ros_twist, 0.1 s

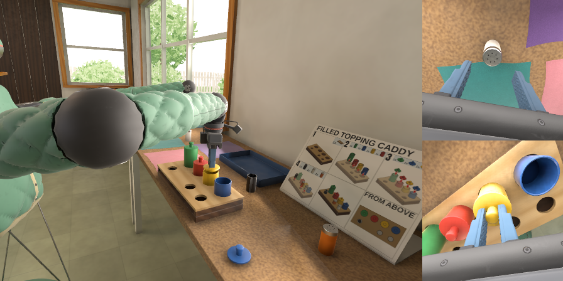R 798 12 907, 0 0 -100, 0 -100 0, 18. L 738 698 909, 0 0 -100, 0 -100 0, 65. Base. Camera 676 -787 1235, 14 95 -29, 99 -13 5

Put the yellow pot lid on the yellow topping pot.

right_twist: {linear: {x: -0.010, y: 0.004, z: -0.027}, angular: {x: 0.00, y: 0.00, z: 0.00}}
right_gripper: {position: 0.011}
left_twist: {linear: {x: 0.000, y: 0.000, z: 0.000}, angular: {x: 0.00, y: 0.00, z: 0.00}}
left_gripper: {position: 0.065}
cmd_vel: {linear: {x: 0.000, y: 0.000}, angular: {z: 0.00}}
